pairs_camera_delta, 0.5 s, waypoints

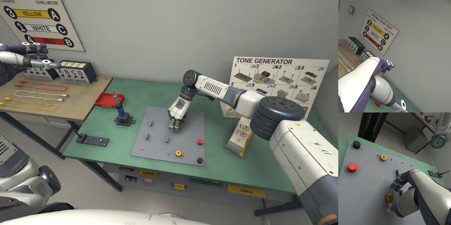R 51 57 687, 0 65 76, -63 59 -50, 37, tips 15 21 125, 24 73 126, 6 73 126, -10 40 66, -22 39 60. L -335 -156 392, 67 -29 68, 69 59 -42, 96, tips 15 12 123, 21 -106 124, 4 -106 125, -13 -107 122, -28 -104 102. Base. Camera 1446, 0 -65 -76

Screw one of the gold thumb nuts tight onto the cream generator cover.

R: position x=+0 y=+9 z=+10 rotation rx=+0.1 ry=+0.0 rz=+0.0 grip=-4 thumb thumb_x=+0 thumb_y=+1 thumb_z=+0 index index_x=+0 index_y=-3 index_z=-1 middle middle_x=+0 middle_y=-2 middle_z=+0 ring ring_x=-1 ring_y=+0 ring_z=+0 little little_x=+0 little_y=+0 little_z=-1 | L: position x=+0 y=+0 z=+0 | base forward=+0 left=+0 turn_left=+0.0
